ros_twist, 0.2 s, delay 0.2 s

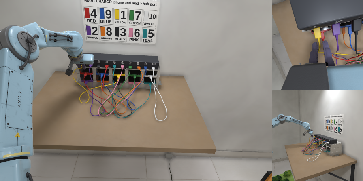R 728 315 152, 44 17 -88, 36 -93 0, 14. Camera 15 -242 609, 78 27 -56, 36 -93 5

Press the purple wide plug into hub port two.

twist: {linear: {x: -0.024, y: -0.030, z: 0.074}, angular: {x: 0.00, y: 0.00, z: 0.00}}
gripper: {position: 0.014}
